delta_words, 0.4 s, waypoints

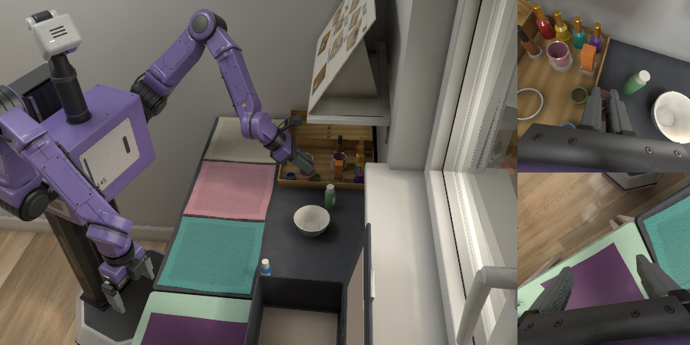R -355 940 689, 0 100 0, 49 0 87, 94. L 81 964 1126, 69 72 -5, -5 -1 -100, 13. Base. Camera 1829, -5 66 75, 100 7 0

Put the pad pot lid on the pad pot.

R right 0 tipaway 0 L right 40 down 7 away 76 ccw 7 close 3 B500500500
